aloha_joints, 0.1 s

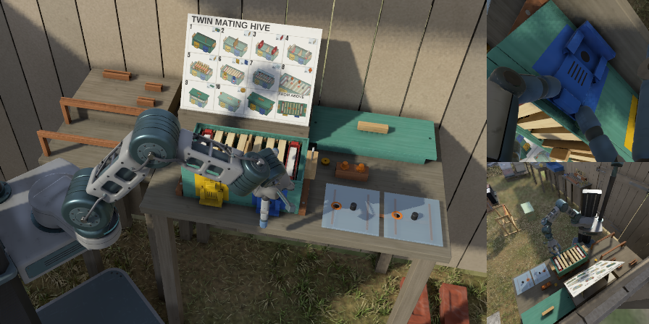R joints 78 -37 33 94 -45 39 -138, 547 -292 125, 42 37 -83, -66 76 1, 29, tips 0 -23 157, 108 0 151, 0 25 158, -98 0 156. Torso joints 575. Base. Camera -160 -1023 1223, 45 54 -70, 78 -62 2
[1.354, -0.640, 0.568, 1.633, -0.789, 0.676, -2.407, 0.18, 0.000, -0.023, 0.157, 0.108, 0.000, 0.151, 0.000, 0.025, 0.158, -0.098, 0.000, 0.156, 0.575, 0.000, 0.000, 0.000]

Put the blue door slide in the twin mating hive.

[1.369, -0.661, 0.582, 1.629, -0.781, 0.666, -2.413, 0.09, 0.000, -0.010, 0.151, 0.109, 0.000, 0.150, 0.000, 0.003, 0.147, -0.098, 0.000, 0.156, 0.575, 0.000, 0.000, 0.000]
